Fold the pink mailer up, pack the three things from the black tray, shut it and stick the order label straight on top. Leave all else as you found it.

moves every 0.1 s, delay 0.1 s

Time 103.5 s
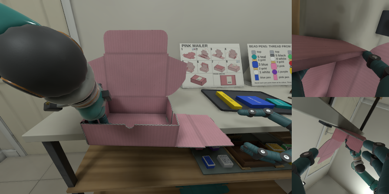C525 R569548303417507556453546425085t500448645i512550647m488550647e611533196 L466542319487570570478429567085t500552646i512450646m488450647e407468283 E500525

R491515508500506500500
R483508512
R479503515
R479499514
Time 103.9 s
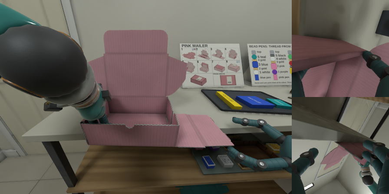C525 R565554307422506563447546429085t500448645i512550647m488550647e606536198 L466542319487570570478429567085t500552646i512449646m488450647e407468283 E500525

R486488509498500501500
R493476504496500501500
R496471502495500501500 Li500470494
R495472502495500501500e516488502
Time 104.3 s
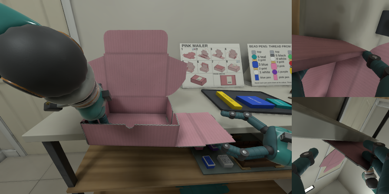C525 R560547310422508562446543428085t500448645i512550647m488551647e611533200 L466542319487570570478429567085t500552646i512450646m488450647e408468283 E500525

R490473502493500500500
R485475503490500498500
R481476503489500496500
R480478503489500496500
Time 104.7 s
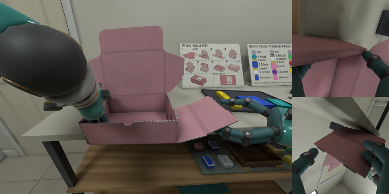C525 R553534311423519560447534422085t500448645i512550647m488551647e623522206 L466542319487570570478429567085t500552646i512450646m488450647e407468283 E500525

R478480504490499495500
R475483505491497494500
R473484505492497493500 Li500469494
R473486505492497493500e504474539
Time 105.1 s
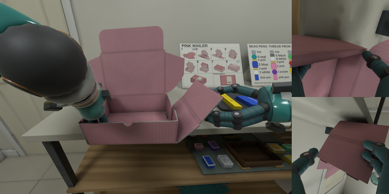C525 R544527312423531555452528417085t500448645i512550647m488551647e633503222 L466542319487570570478429567085t500552646i512450646m488450647e407468283 E500525

R473489505492498493500e495490534
R472493504493499493500
R471494504493499493500
R472495504493499493500
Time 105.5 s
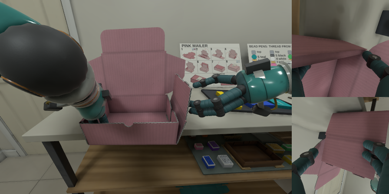C525 R532523314425545549458524413085t500448645i512550647m488550647e629502236 L466542319487570570478429567085t500552646i512449647m488450647e408468283 E500525

R475494504494500491500
R477495504495500490500
R478496504495500489500
R478497504495501489500
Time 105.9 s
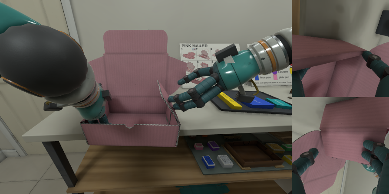C525 R522521315432559544462523410084t500448645i512549646m488550647e620502250 L466542319487570570478429567085t500552646i512450647m488450647e407468283 E500525

R478502503496502488500
R480507503496502488500e475495531
R481510503497502487500i500503500e473494530 Li500470493
R482512503497502485500i500504500
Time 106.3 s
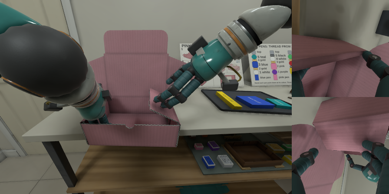C525 R512523316447574541464524410084t500449645i512549646m488550647e609500264 L466542319487570570478429567085t500552646i512450647m488450647e407468283 E500525

R487518502497505480500
R493523502499507474500
R501524501501508471500
R509521500502508472500i500503501 Li500469493
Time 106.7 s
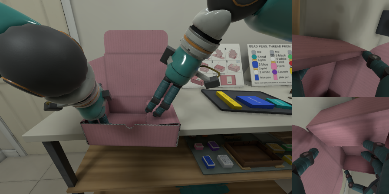C525 R509530317474587542466532412085t500449645i512551646m488550647e593497277 L466542319487570570478429567085t500552646i512450647m488450647e408468283 E500525

R516514499502504474500
R518507500503499478500e486480513
R509505503508500487500i500499500e491479510
R500506506512504495500e491486507
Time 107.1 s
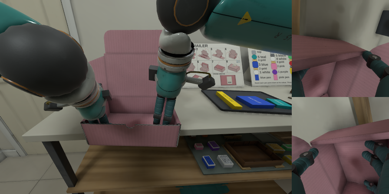C525 R515535317507587549475549417087t500449645i512555647m488550647e585490283 L467542319488570570478429567085t500551646i512449647m488450647e408468283 E500525

R495508507515506499500i500496500e489492506 Li500470493
R494508507515505500500i500495500e488493506
R497505503510500498500i500495500e493488506
R502504499505496496500e498484505 Li500471493
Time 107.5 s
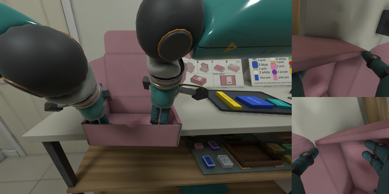C525 R513538319512577563470564429085t500449645i512552646m488550647e580486285 L467542319487570570478429567085t500551646i512449647m488450647e408468283 E500525

R504502499502496496500i500496500e501489503
Re501496501
hold
hold
